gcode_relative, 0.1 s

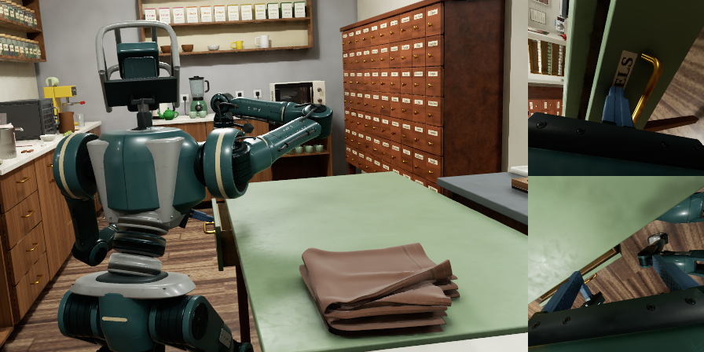R 329 -113 945, 0 0 -100, -100 0 0, 109. L 507 28 738, 34 -85 -40, -20 34 -92, 0. Base. Camera -1273 -661 1238, 95 26 -18, 25 -97 -6

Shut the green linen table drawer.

T2 G91 G1 X2.8 Y-6.9 Z0.0
